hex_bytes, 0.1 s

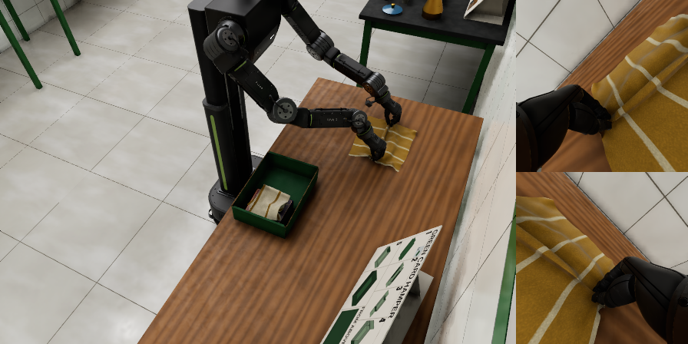R 388 1261 1164, 1 100 -1, 89 -2 -46, 0, tips 13 31 105, 18 41 105, 4 40 106, -11 38 102, -23 40 92. L 483 1261 1345, 2 100 -1, -88 2 47, 0, tips 12 -32 105, 18 -44 106, 4 -42 106, -10 -38 102, -23 -40 92. Base. Camera 2075, -5 75 66, 100 7 0

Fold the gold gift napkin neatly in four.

8007FF7D4800800800FFF8008008008008008008008008008008008008008008008028007D5800800800FFF800800800800800800800800800800800800800800800800800800
